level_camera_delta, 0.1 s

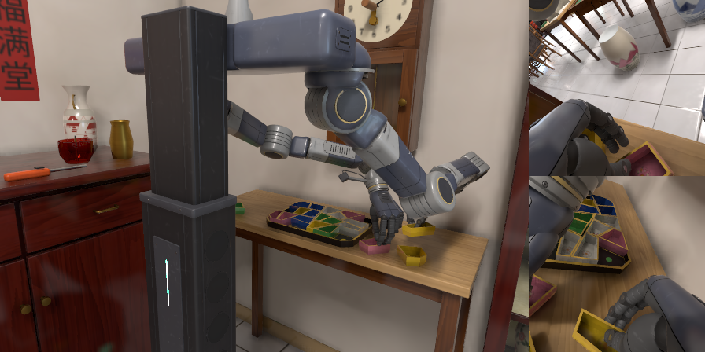R 473 388 1034, -22 97 -12, -40 2 92, 0, tips 15 40 124, 24 54 125, 7 54 125, -10 43 56, -22 42 51. L 342 405 963, 0 100 0, -20 0 98, 13, tips 15 -33 124, 24 -61 125, 7 -61 126, -10 -40 66, -22 -39 59. Base. Camera 452, 0 22 97, 100 -1 0

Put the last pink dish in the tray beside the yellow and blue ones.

R499513498501498501500t502514495i498495498m499492496r500499500l500500500 L500506498501500500499t500500500i500501500m500501500r500500500l500500500 B500500500
